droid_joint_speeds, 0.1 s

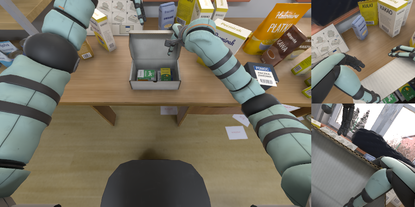R joints 65 32 -31 99 45 -83 81, 663 -57 933, 35 31 -88, 93 0 37, 81, tips 13 -12 103, 18 90 104, 4 91 105. L joints 97 22 -22 49 93 -123 84, 673 50 1014, -33 -31 -89, -94 -1 35, 67, tips 13 1 105, 18 -79 106, 3 -79 105. Torso joints 158. Base. Head 0 48. Camera 192 0 1250, 47 0 -88, 0 -100 0

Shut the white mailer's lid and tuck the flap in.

[-0.27, 0.01, -0.08, 0.20, -0.75, 0.51, -0.02, 0.00, 0.000, 0.000, 0.000, 0.000, 0.000, 0.000, 0.000, 0.000, 0.000, 0.00, 0.00, 0.00, -0.01, -0.01, 0.01, -0.01, 0.17, 0.000, 0.000, 0.000, 0.000, 0.000, 0.000, 0.000, 0.000, 0.000, 0.000, 0.000, 0.000, 0.00, 0.00, 0.00]
